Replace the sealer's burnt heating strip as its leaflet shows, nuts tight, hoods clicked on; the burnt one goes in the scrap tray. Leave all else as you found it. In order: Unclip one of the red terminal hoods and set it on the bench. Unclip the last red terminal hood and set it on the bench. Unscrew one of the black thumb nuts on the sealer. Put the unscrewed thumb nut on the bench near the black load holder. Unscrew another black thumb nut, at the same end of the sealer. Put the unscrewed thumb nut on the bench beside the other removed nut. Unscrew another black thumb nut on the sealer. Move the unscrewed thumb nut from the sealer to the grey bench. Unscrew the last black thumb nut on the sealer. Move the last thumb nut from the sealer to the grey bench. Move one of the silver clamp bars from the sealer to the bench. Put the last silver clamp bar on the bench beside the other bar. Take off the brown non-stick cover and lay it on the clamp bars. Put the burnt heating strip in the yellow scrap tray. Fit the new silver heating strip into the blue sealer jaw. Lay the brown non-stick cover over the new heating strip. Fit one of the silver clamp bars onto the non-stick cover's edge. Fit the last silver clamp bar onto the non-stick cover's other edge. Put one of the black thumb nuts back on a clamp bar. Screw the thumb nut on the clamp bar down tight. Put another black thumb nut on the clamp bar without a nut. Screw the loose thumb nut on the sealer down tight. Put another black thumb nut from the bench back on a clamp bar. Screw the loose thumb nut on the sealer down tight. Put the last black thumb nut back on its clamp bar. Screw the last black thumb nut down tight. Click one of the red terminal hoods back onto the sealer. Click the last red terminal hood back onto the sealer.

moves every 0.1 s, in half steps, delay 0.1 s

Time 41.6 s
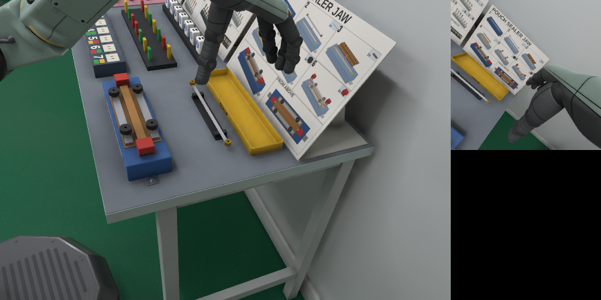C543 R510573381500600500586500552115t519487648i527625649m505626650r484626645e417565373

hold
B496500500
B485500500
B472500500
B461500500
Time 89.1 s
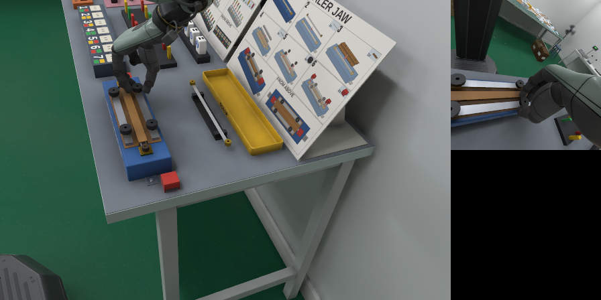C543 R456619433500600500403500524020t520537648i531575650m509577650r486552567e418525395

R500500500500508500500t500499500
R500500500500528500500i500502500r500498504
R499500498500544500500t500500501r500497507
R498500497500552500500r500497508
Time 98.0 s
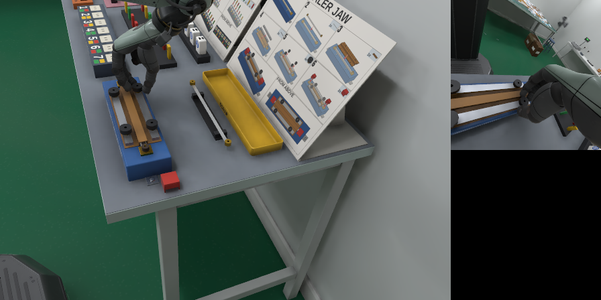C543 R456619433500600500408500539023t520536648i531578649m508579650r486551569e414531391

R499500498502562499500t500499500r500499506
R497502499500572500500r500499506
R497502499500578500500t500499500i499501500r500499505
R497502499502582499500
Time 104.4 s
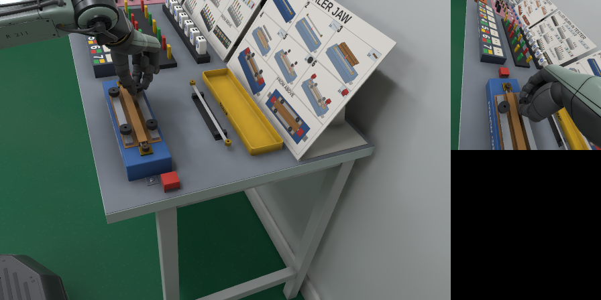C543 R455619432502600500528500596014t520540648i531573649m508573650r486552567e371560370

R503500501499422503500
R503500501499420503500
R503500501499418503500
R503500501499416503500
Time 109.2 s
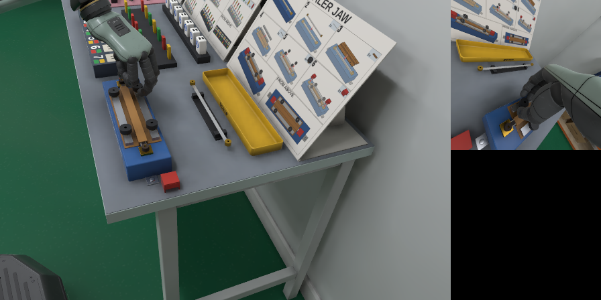C543 R455619433501600501581500441025t519534648i530578650m508578650r487549580e369558384

R501498502499582503500
R503498501498580504500
R503500501498578504500t500501500i500498500m500497500
R500500500499574503500t500504500i500496500m500495500
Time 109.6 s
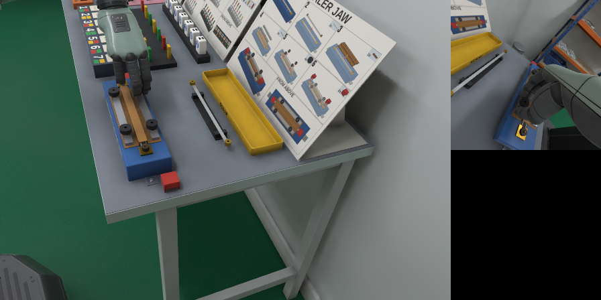C543 R455619433501600501531500405026t519534648i530578650m508578650r487549580e383548399

R500498500499564503500
R502496499499538503500i500496500m499500500
R500496500t500503500i500497500m500501499
Rm500500499
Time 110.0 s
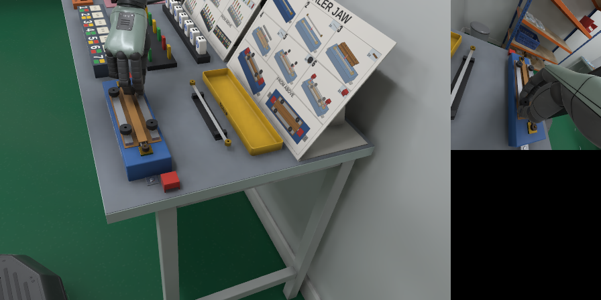C543 R456619433501600499487499401019t519537648i530574650m508577651r487549580e396537408

R498500501501500502500t501506498i500498499m500494498r500500499
R500500500501492502500t502518494i499492497m499488496r500500496
R500500500501464502500t502518494i499491497
R498500501500438500500t502523492i498489496m499487495r500500496
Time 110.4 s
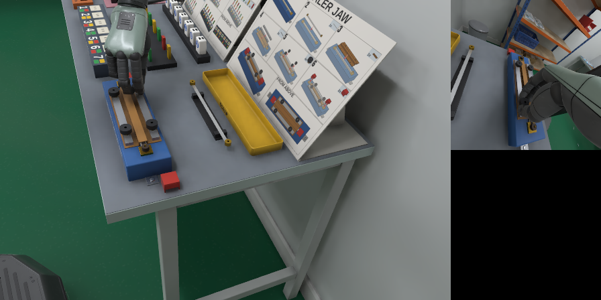C543 R456619433500600500488500401015t520539648i531573649m508575649r487549578e395538407

R498500501502426499500t502524491i498489496r500500497
R497502499502422499500t502527489i498487495m500486494r500500497
R497502499499420498500t502530487i498485494m500484493r500500497
R497500499499418498500t502532486i497485494m499483492r500501497
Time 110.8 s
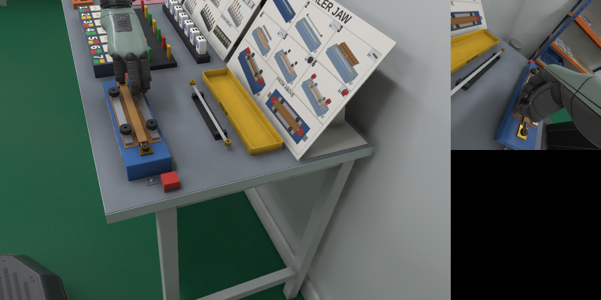C543 R455619433499600501541501409013t521540648i531572649m508574649r487549574e381550397

R499500498502418499500r500501497
R499500498502420499500t502530487m499483493r500501497
R498500497501424497500
R498500497502426499500t501528488i498486495m501485494r500501498
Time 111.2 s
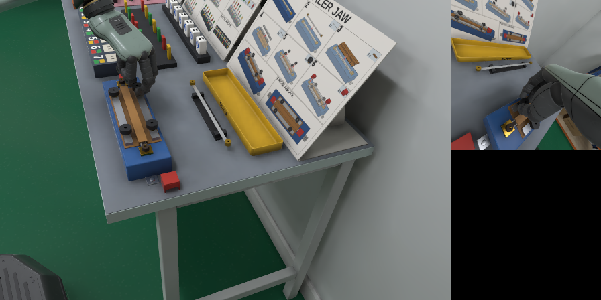C543 R455619433499600500586501450013t521541648i530572649m507574649r487550570e368559383

R499500496502430499500
R499502496502436499500t500526489i498487495m500486493r500502498
R501502497502440499500t500526490i498488496m499486494
R501500497502444499500t500525491m499487494
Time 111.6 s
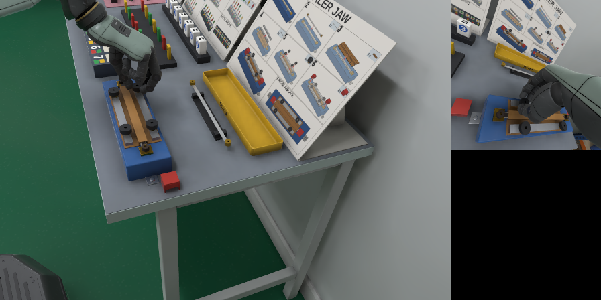C543 R455619433500600499600500501013t521540648i530572649m508574650r487551568e360562372

R501500497502446499500
R501502497500448500500
R502502496501450502500t500524491i499489496
R502500496503450501500
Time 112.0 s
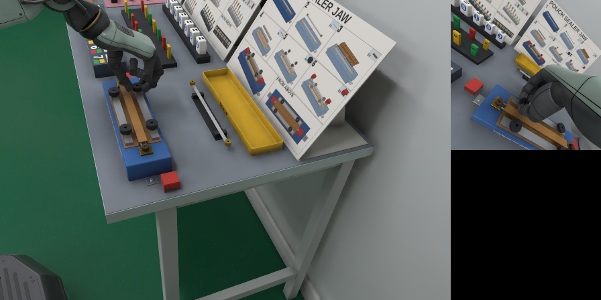C543 R455619433500600499591500542014t520540648i530572649m508574649r487552567e358563368

R502500496502450499500t499523491m499488495
R503502498500448500500i498490496
R503502498501446502500
R503502498501442502500t500524491i497489496m500487494
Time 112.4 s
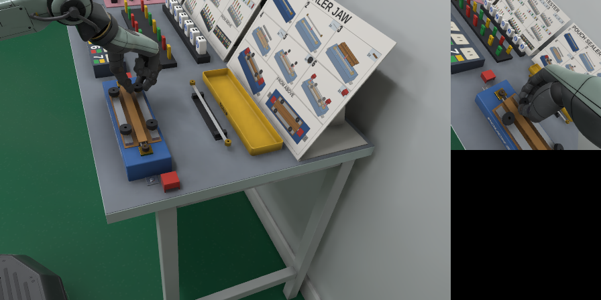C543 R455619433501600500568500574013t520540648i531571649m507574649r487552567e361562368

R503500498501438502500t501525490m500486494
R503500498499436503500t502526490i498488496
R504502499498430501500
R504502499500426500500m500485493
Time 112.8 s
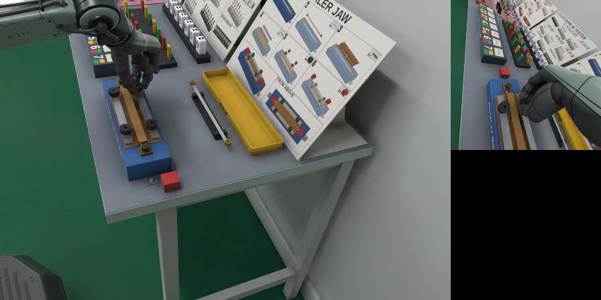C543 R455619432500600500527500596013t518541647i531571649m508574650r487552567e372560370

R504502499501422502500i497489496
R504502499499418503500
R506500501499418503500t502524491i497490496m499486494
R506500501499418503500
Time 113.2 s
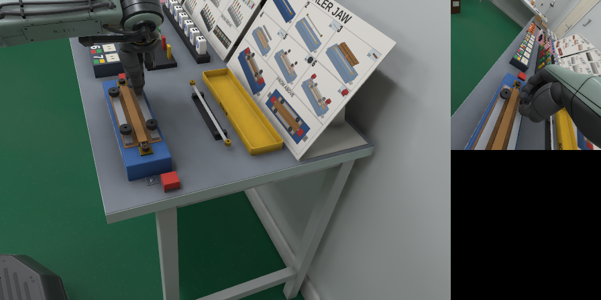C543 R455619432501600500468500595013t518541647i531571649m508574649r487552567e389553375

R506500501498422501500
R504500502498426501500
R504500502498436501500t503525491i498488496
R504500502498446501500
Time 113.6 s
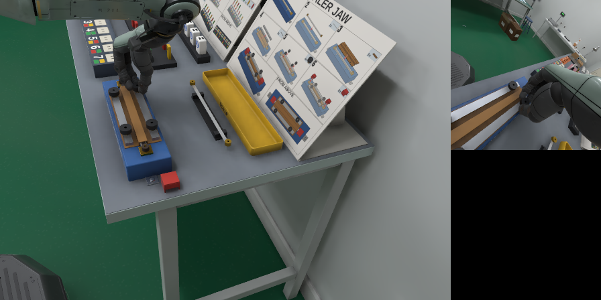C543 R456619432501600501420500559013t518541647i530571649m508574649r487552567e407540385

R502500503498450501500
R501500502498462501500
R501498502500482500500
R501494502
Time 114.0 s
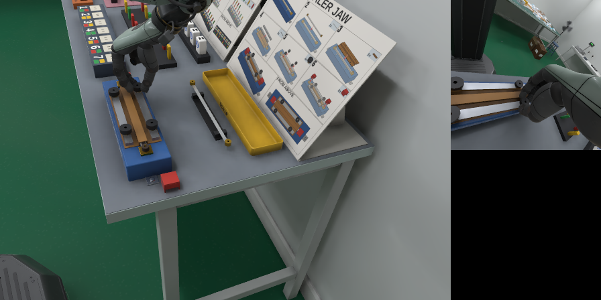C543 R456619432500600500404500526013t519541648i531571649m508574649r487552567e416527394

R501492502t502523491i498489496
R501492502m500486494
R500496500498500501500t502520493i498491497m500487495
Rt502514496i498494498m500490496
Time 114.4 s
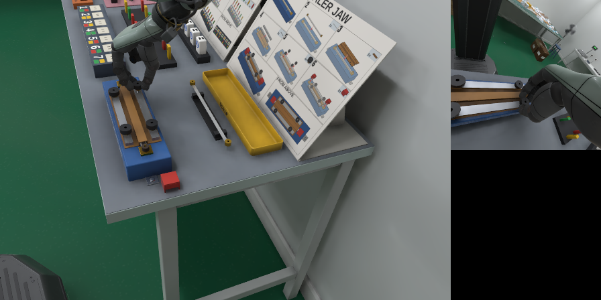C543 R456617433500600501403500525013t518541647i531571649m508575650r487552567e416528394

Rt502513496
hold
R500492500500502500500m500491496
R502472503500506500500
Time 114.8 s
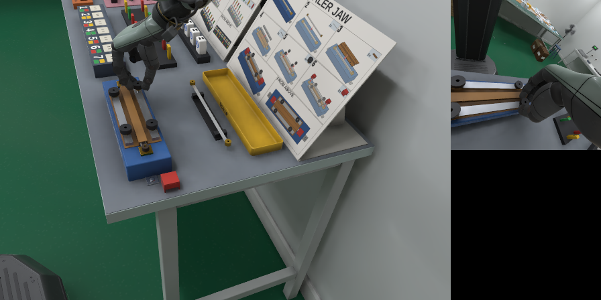C543 R456617433500600500403500524014t519540648i530571649m508575650r487552567e416527395

R505466511500518500500t502517494m500490495
R510480522500536500500t502519493i499492497m499488495
R514494532500550500500t503523492i498490497m499487494
R516500535500556500500t504528489i498487495m499484493
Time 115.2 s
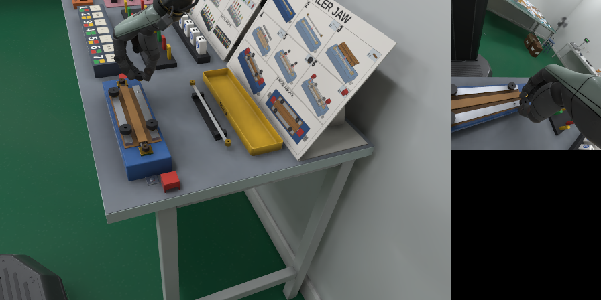C543 R457612435500600500408500539014t519540648i530571649m508575650r487552567e413531392

R516502535500558500500t504531487i497486494m499482491
R516500535502558499500t504530487
R516500535502558499500m500483492
R516500535502556499500t504529488i498486495
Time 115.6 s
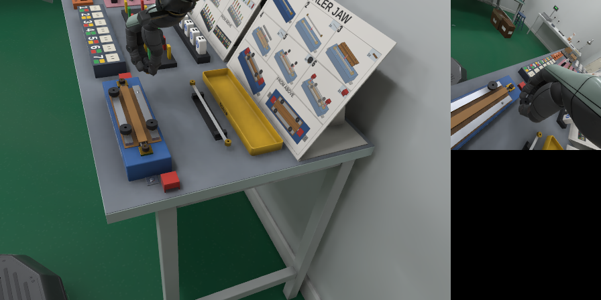C543 R461612443500600499433501574012t519541647i530571649m507574649r487552567e409536389

R517502534502556499500
R517502534502558499500
R516500535502558499500t504527489i498487495m499484493
R514500536502556499500t504526490i498488496m499485493
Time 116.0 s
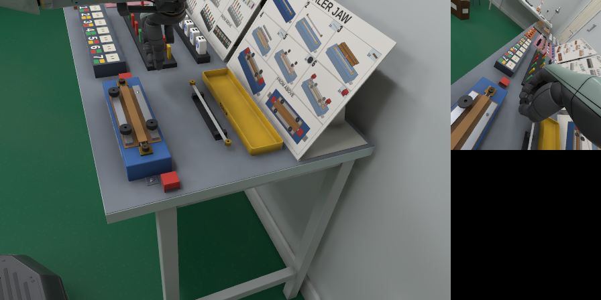C543 R465612451499600499471501596013t519541647i531571649m508574649r487552567e402543387

R516500535501556497500t503524491i497489496
R516502535501558497500t503523491i497489496
R516502535502558499500t503522492m499486494
R517500537501556497500i498490496
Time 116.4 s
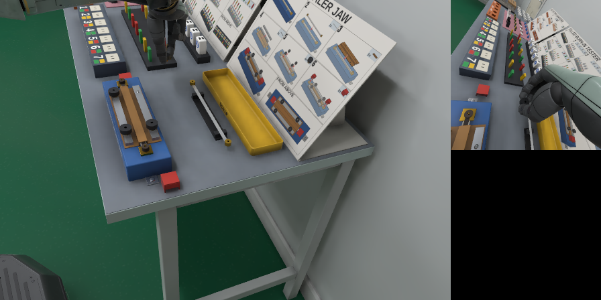C543 R469612459499600499515501599013t519541647i530571649m508574649r487552567e395547387

R516500535501556497500
R516500535501554497500
R515500533501552497500t504524491i498489496m500485493
R514502532501550497500t504526490i498488496
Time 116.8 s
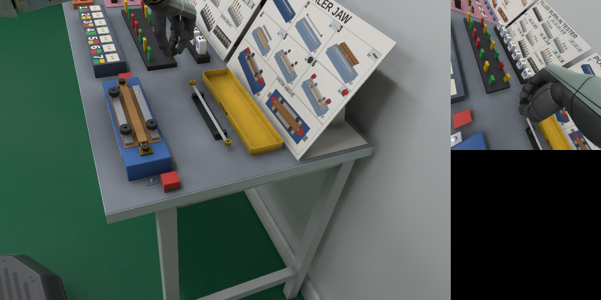C543 R472612466499600500555501584013t519540647i530571649m508574649r487552567e390549390

R514504532499550498500m499484493
R515512531499548498500
R515520531501546497500m499485493
R510536527501540497500
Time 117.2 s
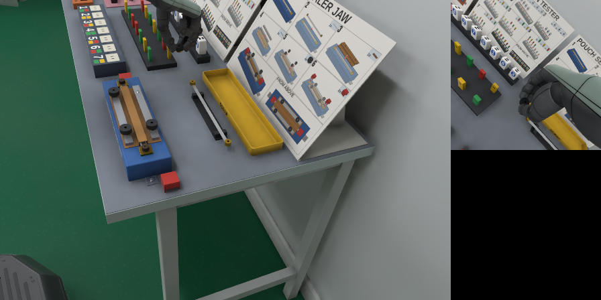C543 R476613473499600500582501557013t519541647i531571649m507574649r487552567e389547396

R506556517499528498500
R504566509499514498500t503525491
R501564504
R500552500
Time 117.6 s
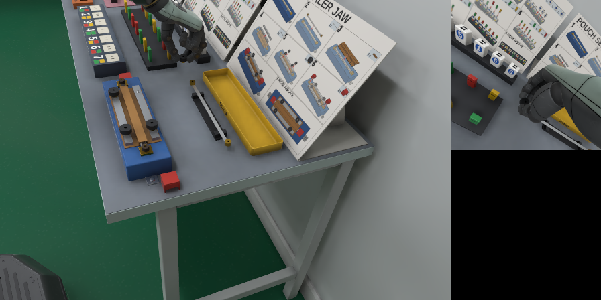C543 R478624477499600500593501538013t519541647i531571649m508574649r487552567e393541404

R499536498t503524491i498489496m500486494
R500520500t501512496i499495498m500493497
Rt500501500i499500500m500499500
R500502500t500499500i500501500m499500500
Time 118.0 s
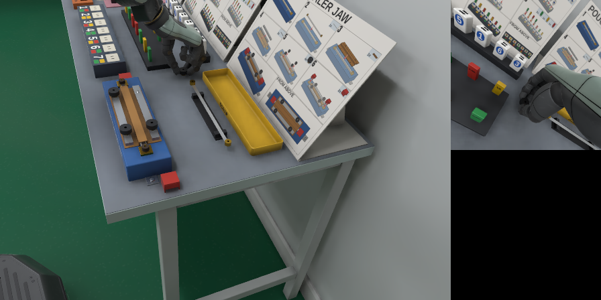C543 R478633477500600500593500538013t519540648i531571649m508574649r487552567e396536408

Ri500501500m500501500
Rt500500499i500501500
Ri500501500m500501500
Rt500496500i500505500m500504500r500500501
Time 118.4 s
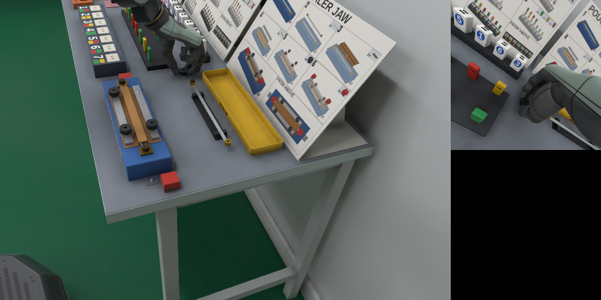C543 R478633477500600500593500538017t519538648i531573649m508576650r487552567e397536408

Rt501494501i500507500m500506500r500498505
Rm501505500r500498506
Rm501501500r500499506
Rr500499507
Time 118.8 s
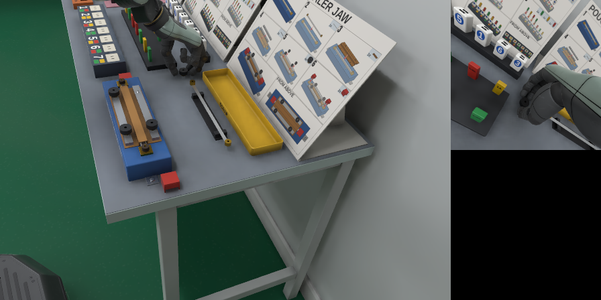C543 R478633477500600500593500538028t519533648i531579649m508581650r487550571e397536408

Rr500499506
Rr500498505
hold
hold
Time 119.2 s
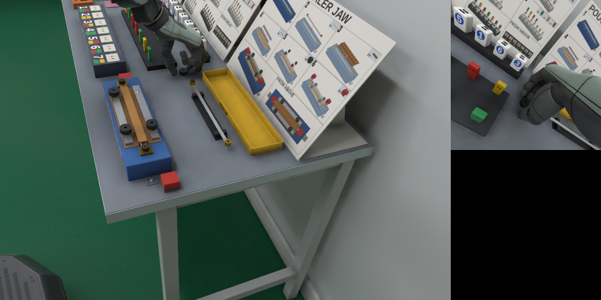C543 R478633477500600500593500538029t520532648i531580649m508580650r487549579e397536408

R500478500
R500454500
R499438498500502500500
R495428496500504500500
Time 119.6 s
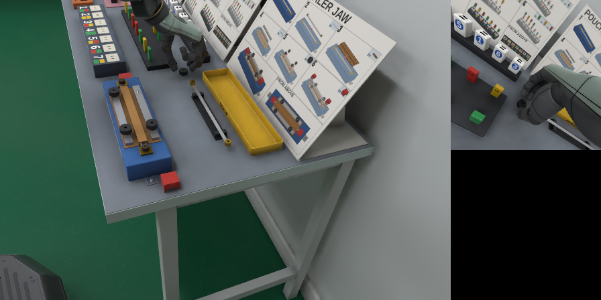C543 R478628477500600500593500538029t520532648i531580649m508580650r487548580e394540406

R492428491500510500500t500501500m500499500
R479446471498528501500t500502500
R466466451498548501500t501509498i499497499m499495498r500501498
R457484442498556501500t500499500i500502500m499500500r500501500
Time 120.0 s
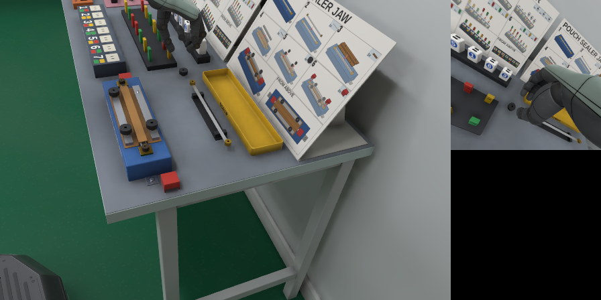C543 R475613474500600500596499527028t520533648i531580649m508580650r487548580e387546400

R456496440498558501500t500505499i500498500m500497499r500500499
R458502439498560501500t499496501i501500501m500503501r500500501
R459504441498560501500i500499501
R459502441498558501500m500502501r500500501
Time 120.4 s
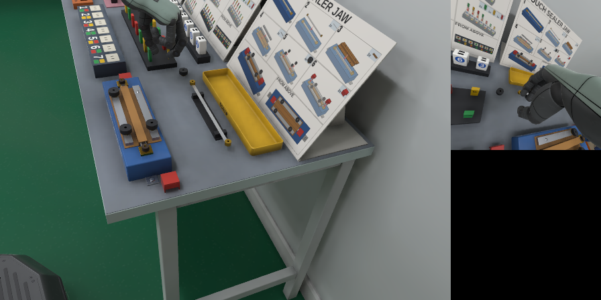C543 R466611461500600501599500483023t520536648i531579649m508577649r487549579e378551396

R458500439498558501500
R456502440497560502500
R456502440497560502500
R459502441498558501500
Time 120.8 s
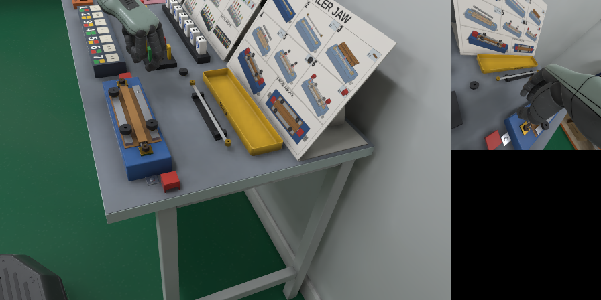C543 R456611447501600501581500442027t519533648i531580650m508580650r487549580e374554394

R459502441498558501500
R458502439497560502500
R461506444497556502500
R475522461498538501500
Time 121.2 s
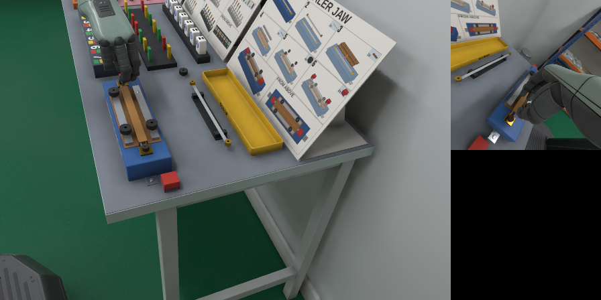C543 R447612434501600501548500412027t519533648i531580650m508580650r487549580e373555392

R487534480498518501500
R495534492499508503500
R499524498t500502500i500497500m500498500
R500512500t500505500i500494500m500495500
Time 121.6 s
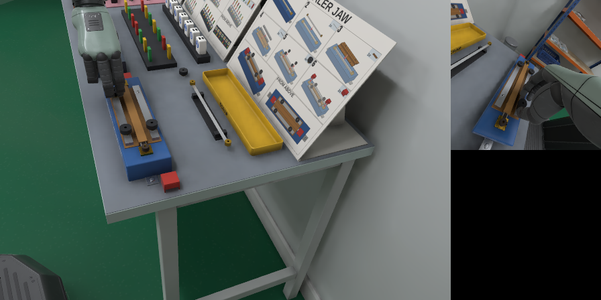C543 R443618428500600501530500405027t519533648i531580650m508580650r487549580e373555391

Rm500495500
Rt500504500i500496500m500496500
Rt501507498i499496498m500497498r500500499
Rt502520493i498490496m500491495r500500497
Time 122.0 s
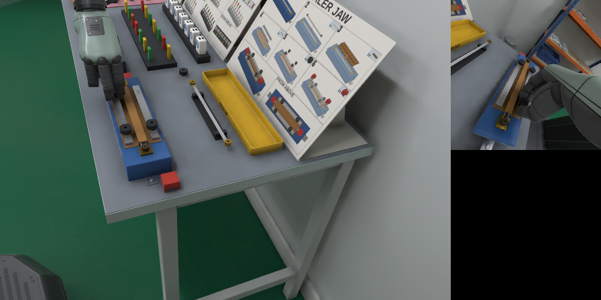C543 R443619428500600500530500405019t520537649i531574650m508575650r487549580e373555391

Rt503529488i498485494m499486493r500500496
Rt502522492i499488496m499489495
Rt501519493m499490496r500500497
Ri498489497m500489496r500500497
